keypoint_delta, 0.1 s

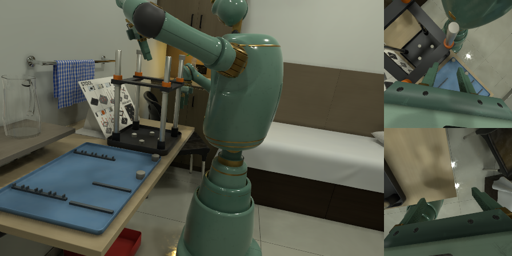R -12 332 1549, 0 100 0, 19 0 98, 110. L -173 48 1050, 36 92 15, 37 1 -93, 45. Base. Camera 1231, 3 29 96, 99 -11 0

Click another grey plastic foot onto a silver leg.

R500500500500500500500500500 L503546475495501491500502493 B500500500
